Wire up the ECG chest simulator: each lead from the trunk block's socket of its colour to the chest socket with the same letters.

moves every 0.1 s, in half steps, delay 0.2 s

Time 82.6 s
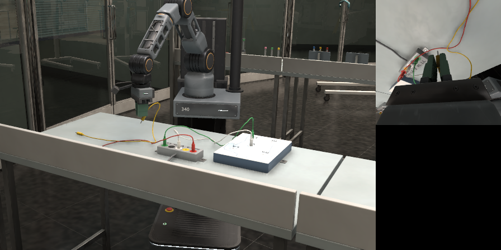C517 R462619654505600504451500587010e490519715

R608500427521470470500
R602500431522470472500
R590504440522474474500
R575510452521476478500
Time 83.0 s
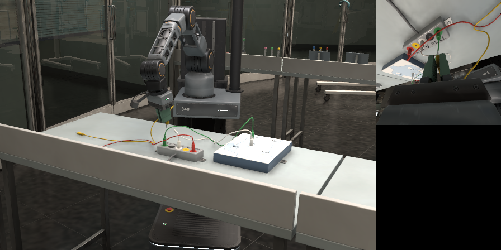C517 R483618641522595520435499576010e493528704

R549528467516482483500
R529544482512490489500
R513554493505496495500
R505556497
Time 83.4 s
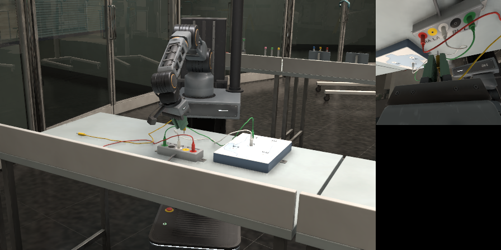C517 R497623632531588537424500564010e497546692

R502542500500500500500
R500522500
R500508500
hold
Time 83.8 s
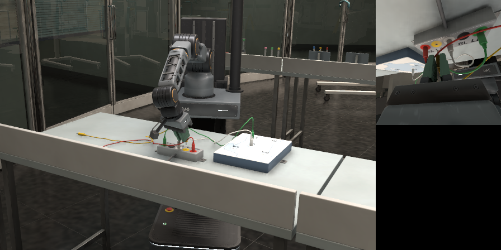C517 R498633631532587539423500564010e497554688

hold
hold
hold
R500502500
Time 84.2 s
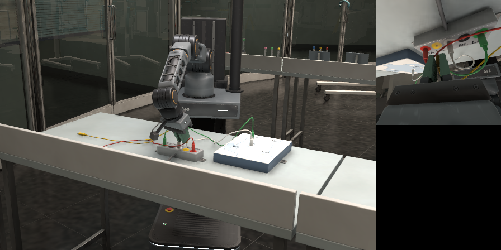C517 R498633631532587539423500564010e497555688

R500506500
R500510498
R500512498
R500510498
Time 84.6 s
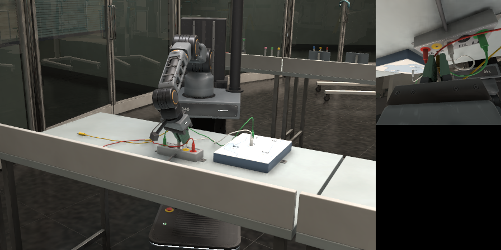C517 R498634631532587539423500564010e497556688

R500510500
R500512500
R500512500
R500508500
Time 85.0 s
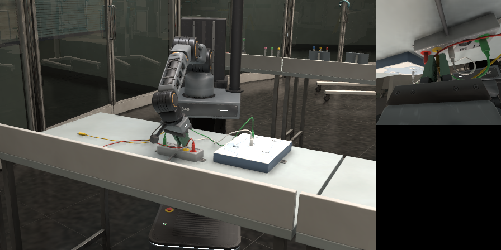C517 R498637631532587539423500564010e497557687

hold
hold
hold
R500512500
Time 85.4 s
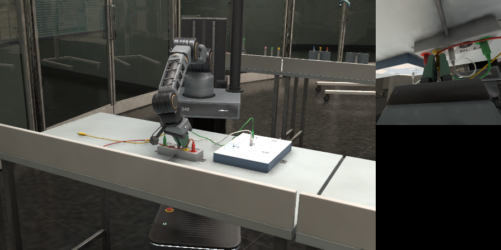C517 R498637631532587539423500564010e497558687

R500522498
R500526498
R500528498
R502530500
R502528500
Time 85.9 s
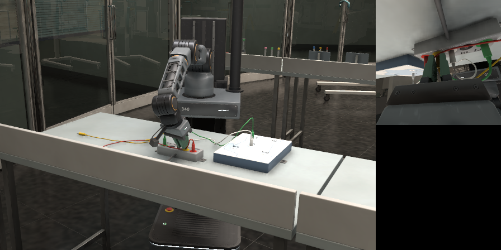C517 R498639631532586539423500564010e497561686

R500526500
hold
hold
R500514500
